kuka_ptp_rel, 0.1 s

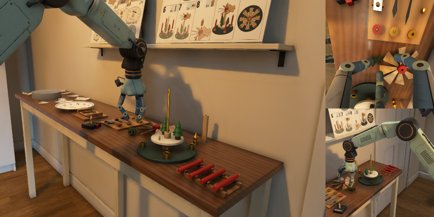R joints -10 24 82 1 56 36, 552 114 69, 8 7 -99, 89 -45 4, 46, tips 0 -25 146, 39 23 147, -20 12 146. Torso joints 124. Base. Camera -22 -582 305, 71 67 -22, 69 -72 4

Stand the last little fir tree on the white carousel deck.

PTP_REL {A1 -0.06, A2 0.64, A3 -0.56, A4 0.15, A5 0.48, A6 0.83}
GRIP(45.6)
